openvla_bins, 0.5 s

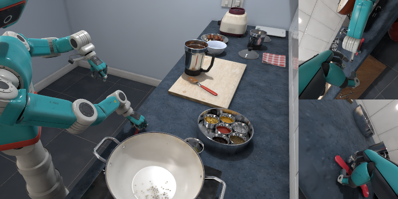R -41 118 929, 2 80 60, 98 10 -18, 11, tips 11 16 72, 11 44 73, 5 30 46, -6 27 40, -14 26 37. L -193 -75 883, 0 80 60, -85 -31 42, 16, tips 10 -13 72, 11 -48 73, 4 -29 49, -6 -27 43, -14 -26 39. Camera 655, 0 -80 -60

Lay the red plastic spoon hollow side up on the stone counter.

128 130 129 128 128 128 40 128 128 128 128 128 128 127 128 129 128 128 129 128 128 129 128 128 128 128 128 128 63 128 128 128 128 128 128 128 128 128 128 128 128 128 128 128
